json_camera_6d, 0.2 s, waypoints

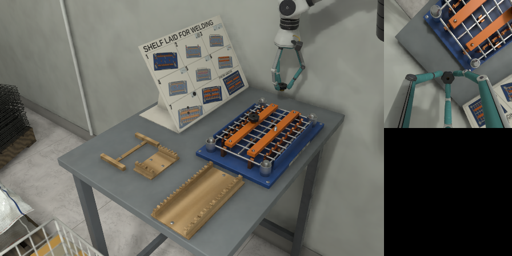R 318 -153 1239, 3 84 55, -95 -15 29, 32, tips 0 -23 202, 19 11 202, -19 11 202. Base. Camera 640, -3 -84 -55
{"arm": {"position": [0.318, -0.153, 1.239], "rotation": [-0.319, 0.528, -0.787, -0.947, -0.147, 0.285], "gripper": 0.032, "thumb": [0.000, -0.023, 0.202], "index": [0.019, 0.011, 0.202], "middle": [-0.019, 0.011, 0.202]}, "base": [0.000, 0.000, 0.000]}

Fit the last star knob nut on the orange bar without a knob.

{"arm": {"position": [0.318, -0.173, 1.226], "rotation": [-0.321, 0.526, -0.788, -0.947, -0.148, 0.287], "gripper": 0.017, "thumb": [0.000, -0.019, 0.201], "index": [0.013, 0.008, 0.201], "middle": [-0.014, 0.008, 0.201]}, "base": [0.000, 0.000, 0.000]}
